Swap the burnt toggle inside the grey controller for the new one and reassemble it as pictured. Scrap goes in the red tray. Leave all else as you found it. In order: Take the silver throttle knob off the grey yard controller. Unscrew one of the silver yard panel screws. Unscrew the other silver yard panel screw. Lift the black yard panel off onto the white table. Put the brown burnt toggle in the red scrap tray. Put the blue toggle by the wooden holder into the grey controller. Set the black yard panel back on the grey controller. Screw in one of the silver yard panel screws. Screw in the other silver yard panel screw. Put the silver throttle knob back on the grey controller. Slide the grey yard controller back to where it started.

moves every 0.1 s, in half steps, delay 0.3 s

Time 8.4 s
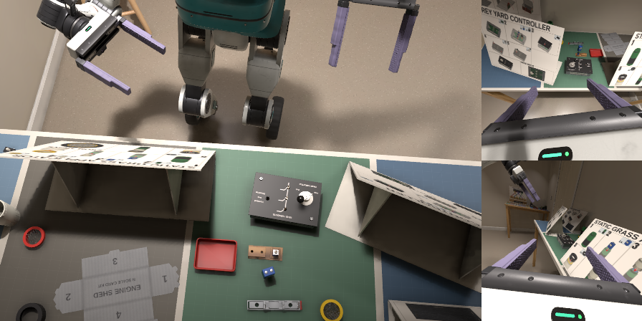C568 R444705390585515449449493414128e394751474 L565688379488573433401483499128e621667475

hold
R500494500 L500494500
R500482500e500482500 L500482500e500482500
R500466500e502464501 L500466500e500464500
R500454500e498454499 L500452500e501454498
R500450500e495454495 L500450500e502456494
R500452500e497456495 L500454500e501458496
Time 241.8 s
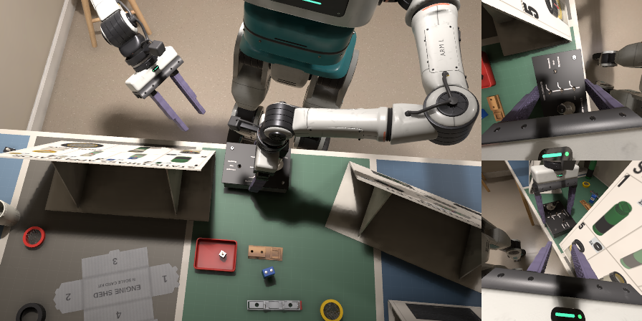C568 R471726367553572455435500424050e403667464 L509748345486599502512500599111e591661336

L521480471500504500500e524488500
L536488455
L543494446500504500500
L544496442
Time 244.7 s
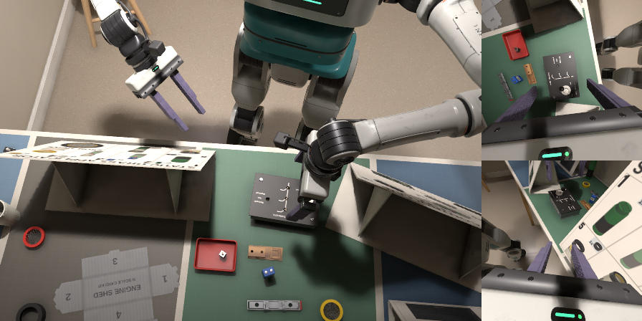C568 R471726367553572455435500424050e403667464 L530722322486599502518501598127e612649340

hold
hold
hold
hold
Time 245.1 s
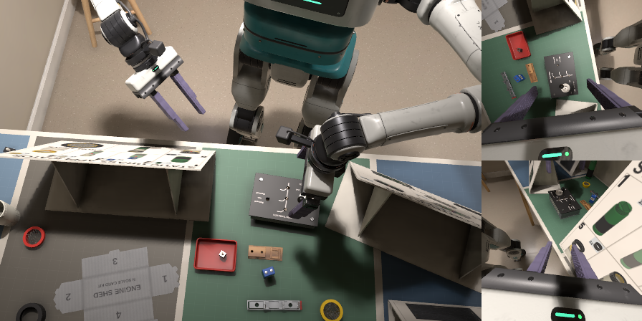C568 R471726367553572455435500424050e403667464 L531716322486599502518500598127e613647340

hold
hold
hold
hold
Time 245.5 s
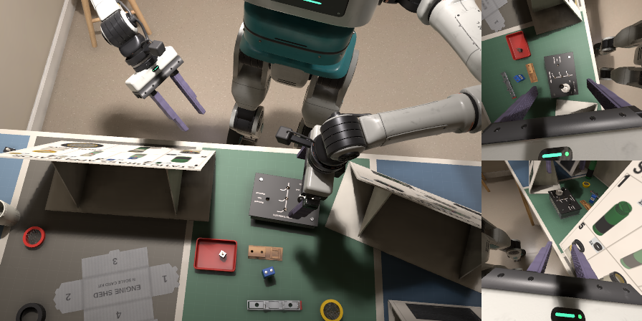C568 R471726367553572455435500424050e403667464 L531716322486599502518500598127e613647340

hold
hold
hold
hold
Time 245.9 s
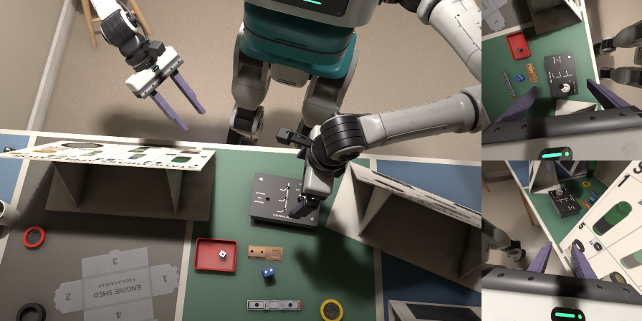C568 R471726367553572455435500424050e403667464 L531716322486599502518500598127e613647340

done
